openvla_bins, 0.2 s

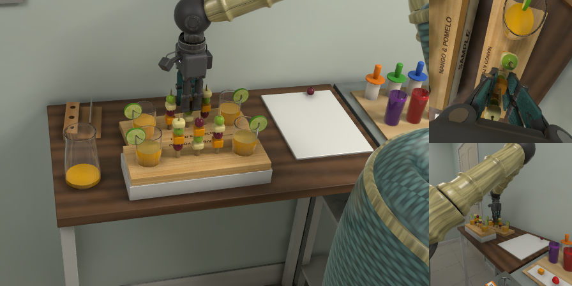R -63 -103 1581, -7 80 60, -34 -58 74, 21. Base. Camera 955, 7 -80 -59

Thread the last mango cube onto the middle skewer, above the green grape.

128 128 127 128 128 128 73 128 128 128
